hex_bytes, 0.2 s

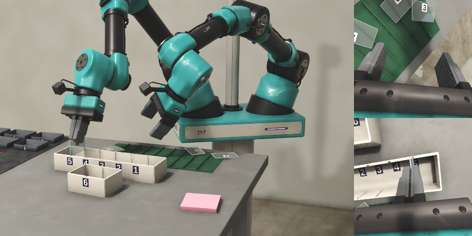R -255 364 1299, -19 87 -46, -93 0 38, 1. L -68 361 1422, -59 79 18, -29 -41 86, 84. Camera 445, 0 24 97, 100 0 0

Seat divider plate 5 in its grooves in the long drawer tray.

7E37FF837800800800FFF8008008008008008001B5
